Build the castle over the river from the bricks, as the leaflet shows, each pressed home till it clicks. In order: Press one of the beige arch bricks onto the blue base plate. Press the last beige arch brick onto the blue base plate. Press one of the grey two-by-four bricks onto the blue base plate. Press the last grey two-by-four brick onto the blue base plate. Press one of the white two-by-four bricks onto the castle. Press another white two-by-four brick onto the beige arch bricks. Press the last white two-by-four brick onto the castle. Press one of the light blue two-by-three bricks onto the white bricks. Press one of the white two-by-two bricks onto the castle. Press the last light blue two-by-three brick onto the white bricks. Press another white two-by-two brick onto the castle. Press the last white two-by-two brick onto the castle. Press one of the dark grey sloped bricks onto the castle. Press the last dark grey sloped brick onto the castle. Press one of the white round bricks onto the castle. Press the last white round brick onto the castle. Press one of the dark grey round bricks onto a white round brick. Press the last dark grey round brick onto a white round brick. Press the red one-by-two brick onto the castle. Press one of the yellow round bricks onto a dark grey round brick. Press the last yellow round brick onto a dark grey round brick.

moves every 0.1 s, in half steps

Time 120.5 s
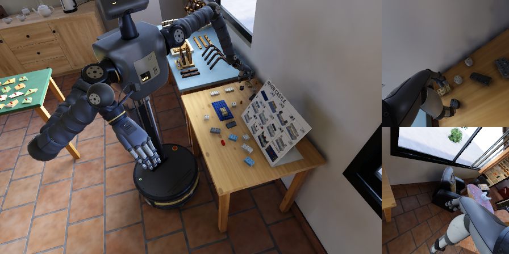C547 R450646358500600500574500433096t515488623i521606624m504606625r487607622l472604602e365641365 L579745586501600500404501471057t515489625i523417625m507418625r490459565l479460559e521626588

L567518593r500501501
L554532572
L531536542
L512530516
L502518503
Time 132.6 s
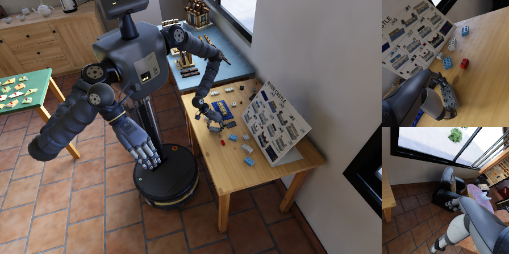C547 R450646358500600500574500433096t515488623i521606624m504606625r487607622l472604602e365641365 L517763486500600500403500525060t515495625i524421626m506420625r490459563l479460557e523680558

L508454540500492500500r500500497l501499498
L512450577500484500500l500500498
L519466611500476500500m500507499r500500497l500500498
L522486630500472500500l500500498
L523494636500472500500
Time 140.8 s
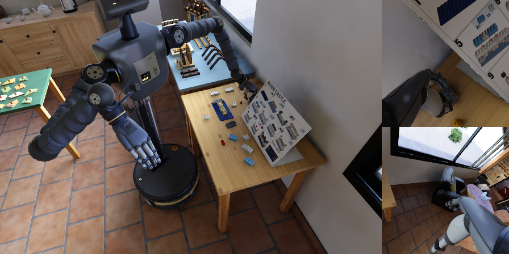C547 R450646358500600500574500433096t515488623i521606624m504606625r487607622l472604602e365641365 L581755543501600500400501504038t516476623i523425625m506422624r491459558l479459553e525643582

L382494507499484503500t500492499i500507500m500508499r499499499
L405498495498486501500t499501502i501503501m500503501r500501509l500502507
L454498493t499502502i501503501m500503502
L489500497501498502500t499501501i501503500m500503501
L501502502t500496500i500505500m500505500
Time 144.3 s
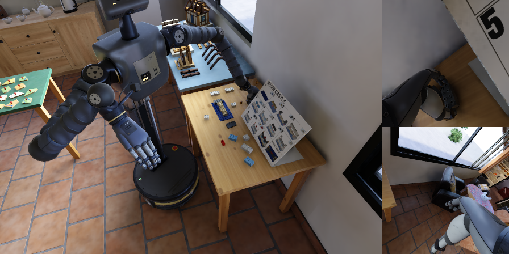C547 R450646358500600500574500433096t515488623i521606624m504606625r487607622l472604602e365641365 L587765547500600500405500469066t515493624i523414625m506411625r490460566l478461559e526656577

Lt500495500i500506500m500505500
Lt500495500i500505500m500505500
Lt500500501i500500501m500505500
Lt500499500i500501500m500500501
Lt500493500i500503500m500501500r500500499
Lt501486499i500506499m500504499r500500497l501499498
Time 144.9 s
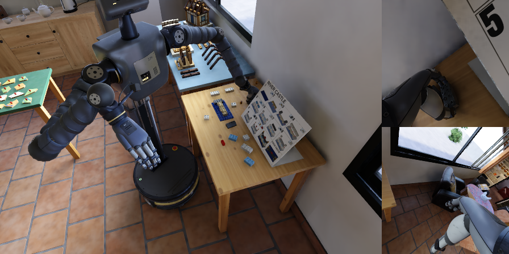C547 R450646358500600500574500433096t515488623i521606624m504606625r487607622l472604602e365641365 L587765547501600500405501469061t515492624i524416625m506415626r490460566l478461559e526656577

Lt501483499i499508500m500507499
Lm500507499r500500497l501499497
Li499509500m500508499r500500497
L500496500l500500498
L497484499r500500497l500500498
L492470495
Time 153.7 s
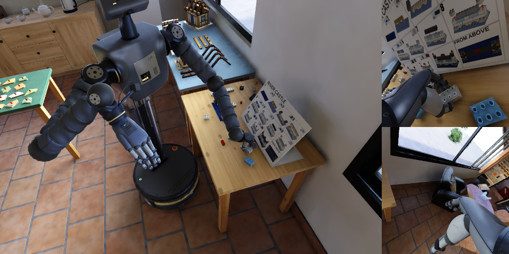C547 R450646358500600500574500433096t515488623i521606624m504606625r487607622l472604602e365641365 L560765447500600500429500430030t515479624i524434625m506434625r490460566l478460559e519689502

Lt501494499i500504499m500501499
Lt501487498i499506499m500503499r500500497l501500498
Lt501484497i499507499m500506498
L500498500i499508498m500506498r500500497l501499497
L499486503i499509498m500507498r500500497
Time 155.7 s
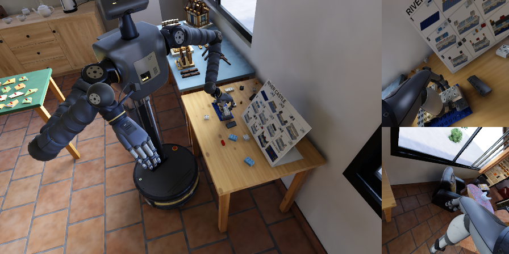C547 R450646358500600500574500433096t515488623i521606624m504606625r487607622l472604602e365641365 L538753517501600500403501475027t515477624i524436626m507434625r490457556l478458551e524661577

L497512511
hold
hold
L500500500
L498502501
L498510501500496500500
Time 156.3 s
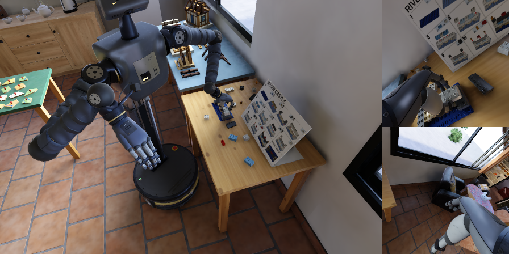C547 R450646358500600500574500433096t515488623i521606624m504606625r487607622l472604602e365641365 L538754518501600500403501475027t515477624i524436626m507434625r490457556l478458551e523661577

L498518501499490498500
L500518500
L500512500
hold
L498504501
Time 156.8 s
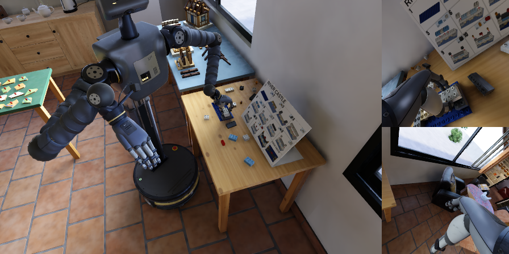C547 R450646358500600500574500433096t515488623i521606624m504606625r487607622l472604602e365641365 L538757518502600500404501470027t514477624i524436626m507434625r490457556l478458551e522664576

hold
hold
L498500501
L497498499500498500500
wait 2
L500502500
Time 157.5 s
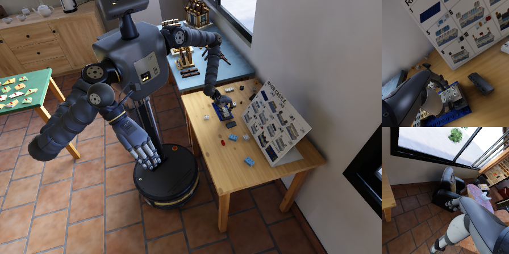C547 R450646358500600500574500433096t515488623i521606624m504606625r487607622l472604602e365641365 L537757518502600500405501470027t514477624i524436626m507434625r490457556l478458551e522664576

L500504500
Lt503485497i498509497m499506498
hold
hold
L498514501t504476493i498513496m500510496r500500501
L498524501499500498500t505463486i498520493m499516493
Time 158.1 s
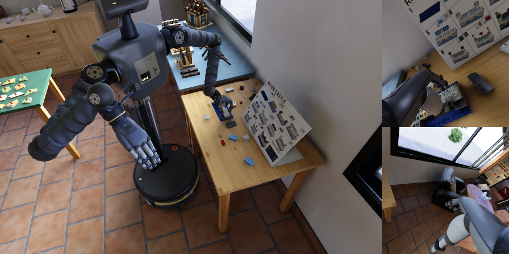C547 R450646358500600500574500433096t515488623i521606624m504606625r487607622l472604602e365641365 L537758518502600499405502470027t514477624i523436625m506435625r490457556l478458551e522664576

L496532500t506462485i498520492m499517493
L497538502t505462485i497520493m499517493
L501534502r500500499
L504532502
L502520503
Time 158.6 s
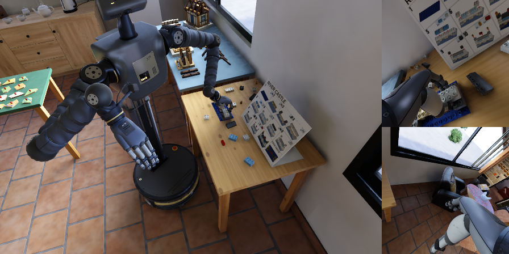C547 R449646358501600500574500433096t515488623i521606624m504606625r487607622l472604602e365641365 L537759518503600499405503470025t513476624i523437625m505435624r490457556l478458551e522665576

L499510503
L499508503503500501500
hold
hold
hold
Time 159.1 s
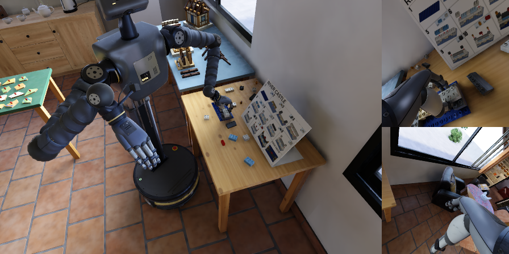C547 R450646358500600500574500433096t515488623i521606624m504606625r487607622l472604602e365641365 L537759518503600499405503470026t514476624i523437625m505435625r490457556l478458551e522665576

L500506500t504470490i498515495m500513495
L500502500t501490498i499505499m500505499
L500500500t500501500i500499500m500499500
L500498500t500502500i500498500m500498500
L501486502t500503500i500497500m500497500
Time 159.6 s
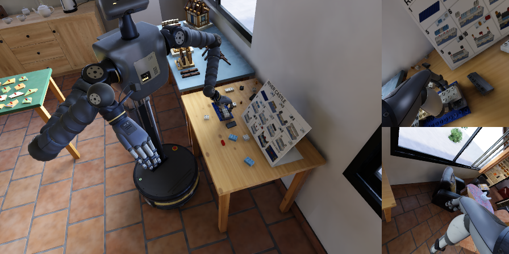C547 R450646358500600500574500433096t515488623i521606624m504606625r487607622l472604602e365641365 L537759518502600500405502470030t514479624i523435626m506433625r490457556l478458551e522665576

L501466506500496500500t500503500i500496500m500496500e511474507
L505442527500484500500t501509500i500487500m500488500r500502504l501502502
L511434552500466500500t501510500i500485500m500486500r500501504l500501503
L517462581498448501500r500502507l501502505
L521498602499434503500t501503500l500501503
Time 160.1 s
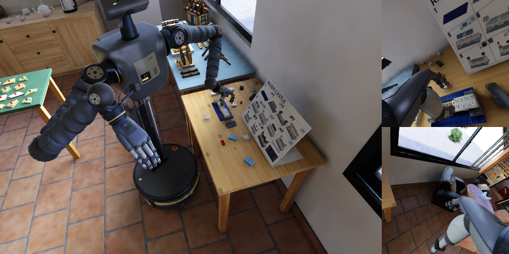C547 R450646358500600500574500433096t515488623i521606624m504606625r487607622l472604602e365641365 L539747526503600500412502453053t514488624i523420626m506420625r490459559l478459553e524653581

L525514612501428502500r500500504
L525514612500428500500r500500502l500500502
L524512615501428502500r500500502
L526506614501426502500m501500500
L525504612498426501500r500500501l500500502
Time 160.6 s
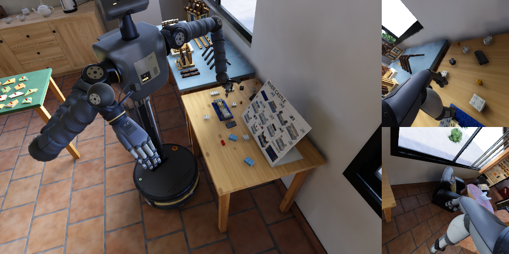C547 R450646358500600500574500433096t515488623i521606624m504606625r487607622l472604602e365641365 L546750559501600501466501406057t515489624i523418626m506417625r490460565l478460558e524642584

L523502608498428501500r500500501
L520504601501436502500
L519508587501446502500
L511514559500462500500
L506518532500478500500
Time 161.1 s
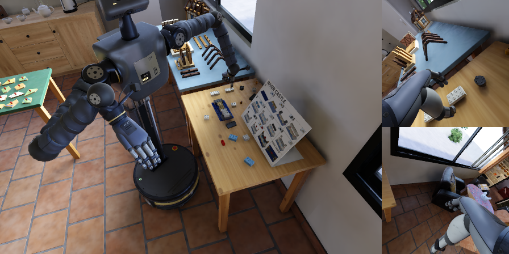C547 R450646358500600500574500433096t515488623i521606624m504606625r487607622l472604602e365641365 L551752584501600500520500402057t515489624i523418626m507417625r490460566l478460559e524637585

L501512513
L500504504500498500500
hold
hold
L499522498501500502500t500495500i501504500m500504500
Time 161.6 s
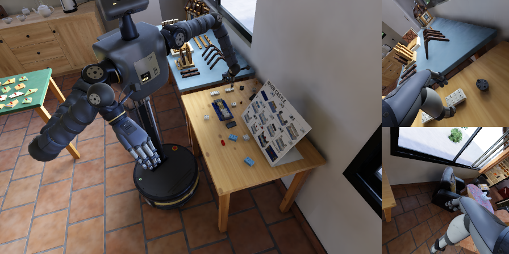C547 R450646358500600500574500433096t515488623i521606624m504606625r487607622l472604602e365641365 L551754585501600500524500403057t515489624i523418626m507418625r490460566l478460559e524638585

L499544498t500494500m500505500
L499548498i500505500m500505500
L500538500t500496500i500505500m500505500
L500526500t500496500i500506500m500505500
L500516500t500496500i500506500m500505500
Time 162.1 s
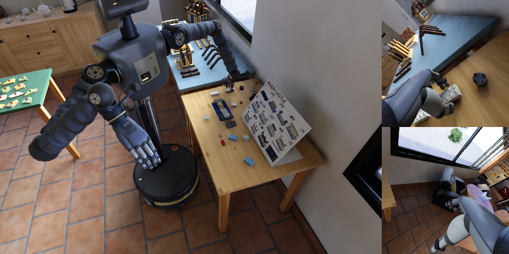C547 R450646358500600500574500433096t515488623i521606624m504606625r487607622l472604602e365641365 L551764585500600500524500403043t515482624i524425626m507425625r490460566l478460559e523648583

L500508500t500496500i500506500m500505500
Lt500497500i500506500m500505500
Lt500496500i500506500m500505500
Lt500496500i500507500m500505500
Lt500496500i500507500m500505500
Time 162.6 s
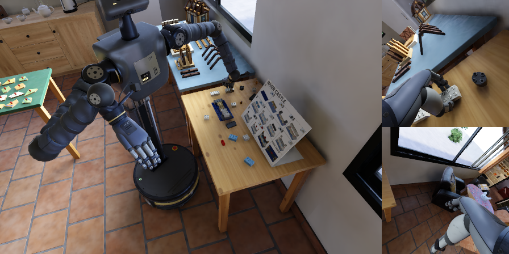C547 R450646358500600500574500433096t515488623i521606624m504606625r487607622l472604602e365641365 L551765585500600500524500403029t515478624i524435626m507433625r490460566l478460559e523649583

Lt500501500i500501499m500502500
Lt500494499i499504498m500502499r500500499
Lt501487497i499506498m499503498r500500497l501500498
Lt501483496i499508498m499505498
Lr500500497l501499497
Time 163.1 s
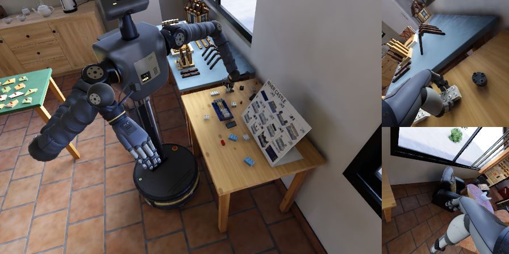C547 R450646358500600500574500433096t515488623i521606624m504606625r487607622l472604602e365641365 L551765585500600500524500403027t515477624i524435626m506434625r490460563l479460557e523649583

L499496498i499509498m500506498r500500497
L499484498500502500500m500507498r500500497l500500498
L499468494500506500500t502485497r500500497l500500498
L490452473500524500500
L481444451500546500500r500499497l500499498
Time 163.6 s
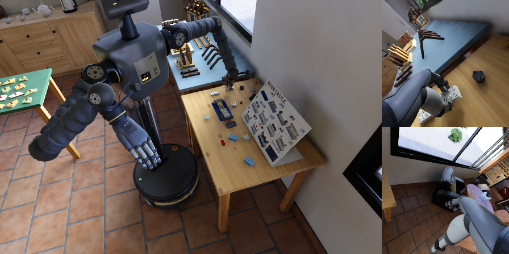C547 R450646358500600500574500433096t515488623i521606624m504606625r487607622l472604602e365641365 L551759583500600500516500401027t515477624i525436626m506434625r490460560l479460554e523643584

L474458431500562500500
L470476422500568500500
L470484417498572501500m500506498r499499498l500499498
L471484419498572501500
L471484419500572500500
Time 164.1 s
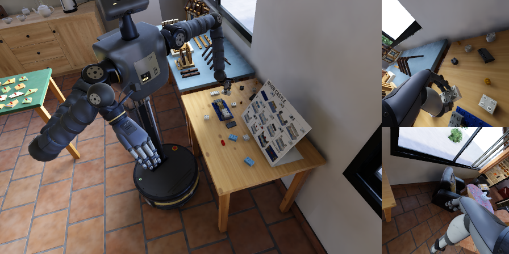C547 R450646358500600500574500433096t515488623i521606624m504606625r487607622l472604602e365641365 L543751562500600500455500411027t515477624i525436626m507435625r490458556l478458552e523638585

L471484419500572500500
L471488419500572500500
L472494421499572498500
L474502427497564499500
L478506438498554501500
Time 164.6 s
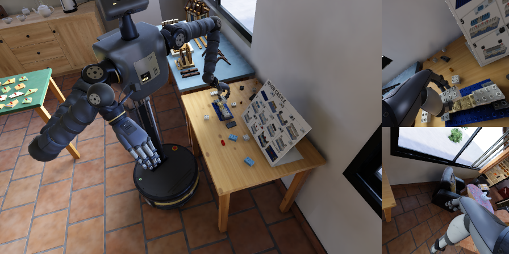C547 R450646358500600500574500433096t515488623i521606624m504606625r487607622l472604602e365641365 L535748539500600500408500461027t515477624i525436626m507435625r490458556l478458551e522643585

L485512457500538500500
L490516476500522500500
L495512492500510500500
L499506498
L500502500497500499500t503485497i498509497r500499500
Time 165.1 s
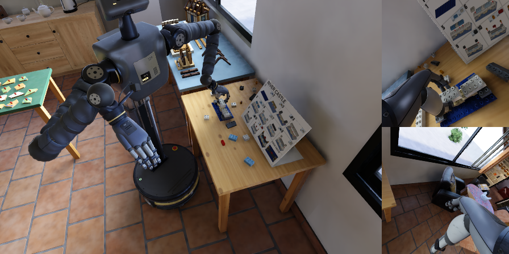C547 R450646358500600500574500433096t515488623i521606624m504606625r487607622l472604602e365641365 L533751535500600500403500476027t515477624i525436626m507435625r490458556l478458551e522648585

hold
L501498502500500500500
hold
hold
L501514497502496499500e504516491
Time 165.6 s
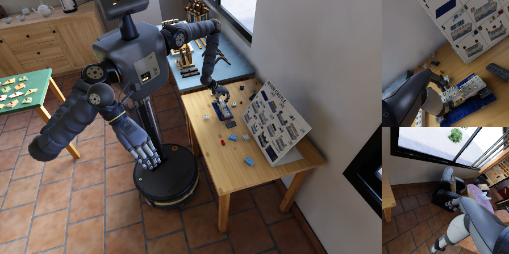C547 R450646358500600500574500433096t515488623i521606624m504606625r487607622l472604602e365641365 L533751535500600500403500476027t516477624i524436626m507435625r490457556l478458551e522647585

L502526496503494498500
L504528495503498498500
L500524496
L501516497
L500508500
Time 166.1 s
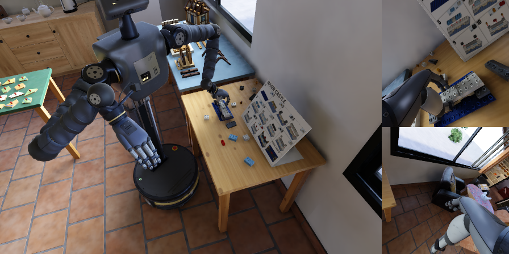C547 R450646358500600500574500433096t515488623i521606624m504606625r487607622l472604602e365641365 L534757534501600502403502474027t516477624i524436626m507435625r490457556l478458551e522654582

L500504500
hold
hold
L500512500t503474493i498513496m499509496
L497522499t504462485i497519493m499515493
L497528499t505460484i497520492m499516493
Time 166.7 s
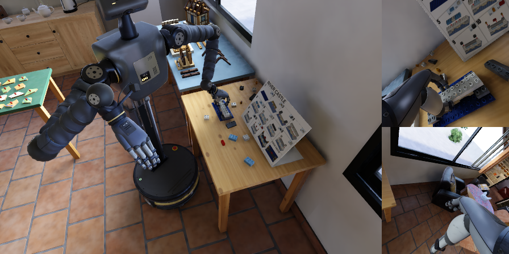C547 R450646358500600500574500433096t515488623i521606624m504606625r487607622l472604602e365641365 L534758533502600502404502474026t515476624i524436625m506436624r490457556l478458551e521655582

L498534501498500501500t504461484i497521492m499517493
L501530502
L501526502
L501516502
L498506501
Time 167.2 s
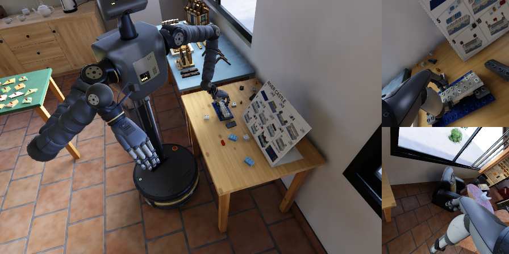C547 R450646358500600500574500433096t515488623i521606624m504606625r487607622l472604602e365641365 L534759534502600501404502474025t515477624i525437625m506436624r490457556l478458551e521655582

L498506501
hold
L498506501
hold
L500506500t503469490i497515495m500513495
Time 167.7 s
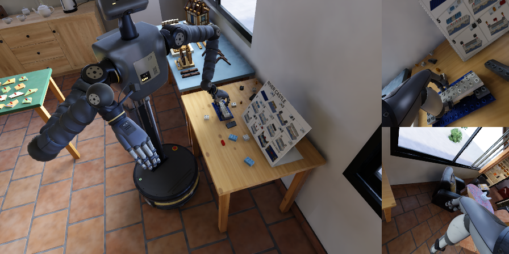C547 R450646358500600500574500433096t515488623i521606624m504606625r487607622l472604602e365641365 L534759534502600501404502474026t515477624i525437625m506436624r490457556l478458551e521655582

L500504500t501489498i499505499m500504499
L500500500t500501500i500499500m500499500
Lt500502500i500498500m499498500
L499498498t500503500i500497500m500497500
L497486499t500503500i500496500m500496500
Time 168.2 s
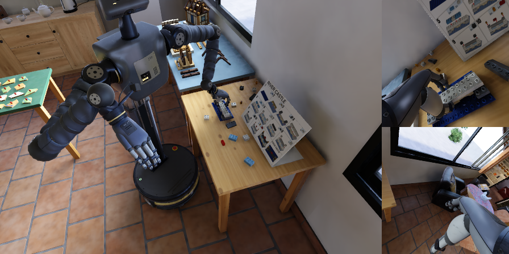C547 R450646358500600500574500433096t515488623i521606624m504606625r487607622l472604602e365641365 L534758533501600501404502474031t515480624i525434625m506434624r490457556l478458551e521655582

L495466503500498500500t500509500i500487500m500488501r500501502l501502502
L480440513500486500500t500510500i499484500m500485501r500502506l500501503
L460424523500470500500t500507500r500502506l501502505
L435444536500452500500r500500503l500501503
L419474548500438500500r500500502
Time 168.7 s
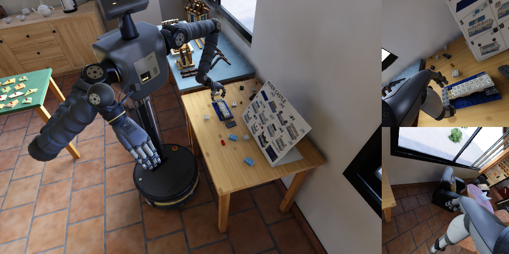C547 R450646358500600500574500433096t515488623i521606624m504606625r487607622l472604602e365641365 L523744539501600501414501449058t515490624i524417625m506418625r490459562l478460556e522646585

L423496555500434500500t500499500r500500502l500500502
L442502555500438500500t500499500
L467504542501454502500r500500502
L484504527501472502500r500500502l500500502e491500508
L491504520498478501500e478500518
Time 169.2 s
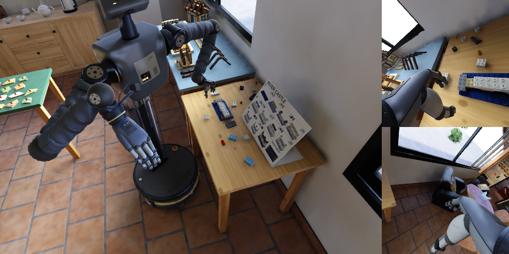C547 R450646358500600500574500433096t515488623i521606624m504606625r487607622l472604602e365641365 L512744550500600501443501418057t515489624i524417625m506418625r490459565l478460559e520648586

L492502521498478501500e466502526
L496502524500478500500l501500501e463502528
L499502529500474500500e463498528
L506502536500468500500e456494532
L510502543500462500500e452492532
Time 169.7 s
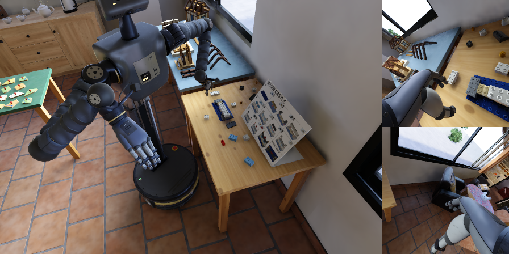C547 R450646358500600500574500433096t515488623i521606624m504606625r487607622l472604602e365641365 L511745557499600500462500407057t515489624i524417625m506418625r490459566l479461560e510648594

L517502551500458500500e448492530
L533504562501450497500e424500540
L546508570501444497500e398528537
L550522573499446498500e395558520
L540534557499456498500e418572501
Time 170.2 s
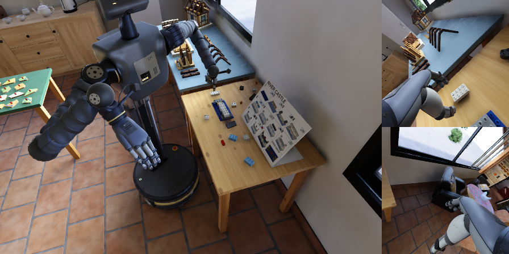C547 R450646358500600500574500433096t515488623i521606624m504606625r487607622l472604602e365641365 L520747574500600500508500400057t515489624i524417625m506418625r490459566l479461560e488653602

L522538531500476500500e449566489
L511530510502492499500e471548487
L504514500502498499500e486524492
hold
hold
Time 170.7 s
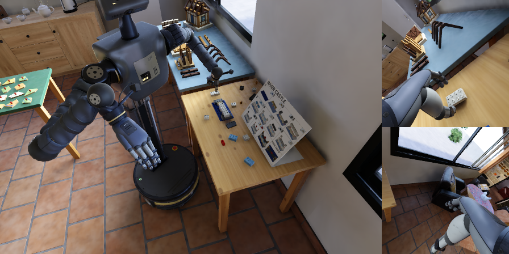C547 R450646358500600500574500433096t515488623i521606624m504606625r487607622l472604602e365641365 L523753578500600500520500402057t515489624i524417625m506418625r490459566l479461560e481663600

hold
L500524500t500495500i500505500m500505500e490522492
L500546500500502500500e477546481
L500548500t500495500i500505500m500505500e472552477
L500538500t500496500i500505500m500505500e473542479
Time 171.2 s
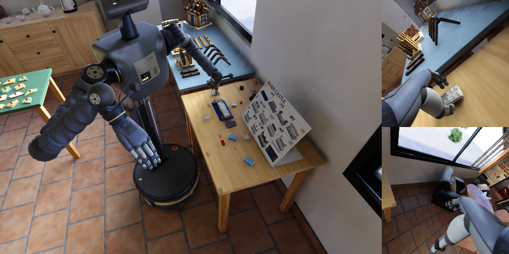C547 R450646358500600500574500433096t515488623i521606624m504606625r487607622l472604602e365641365 L523762578500600500519500402047t515484624i524423626m506423625r490459566l479461560e477671597

L500526500t500496500i500505500m500505500e483528484
L500516500t500496500i500506500m500505500
L500508500t500496500i500506500m500505500
Lt500496500i500506500m500505500
Lt500496500i500506500m500505500
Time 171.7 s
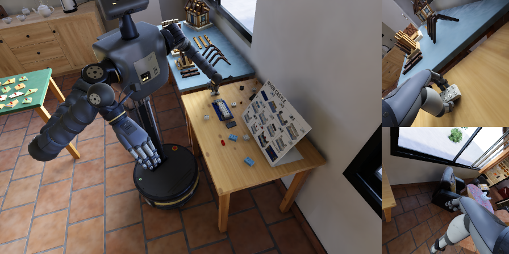C547 R450646358500600500574500433096t515488623i521606624m504606625r487607622l472604602e365641365 L523765578500600500519500402032t515478624i524432626m506431625r490459566l479461560e475675594

Lt500496500i500506500m500505500
Lt500495500i500506500m500505500
Lt500498500i500502500m500501500
Lt500492498i499503498m500502498r500500499l500500499
Lt501486497i499505498m500505498r500500497l500500497
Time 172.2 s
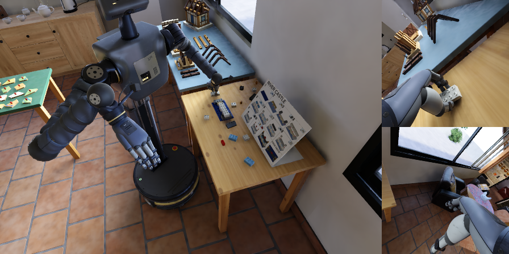C547 R450646358500600500574500433096t515488623i521606624m504606625r487607622l472604602e365641365 L523765578500600500519500402028t515477625i524435625m506434625r490459565l479460559e475675594

Lt501484496i499507498m500507497
Li499508498r500500497l501500497
L500498500i499509498r500500497l501499498
L499486498500502500500m500508498l501499498
L494468494500506500500r500500497l500500498
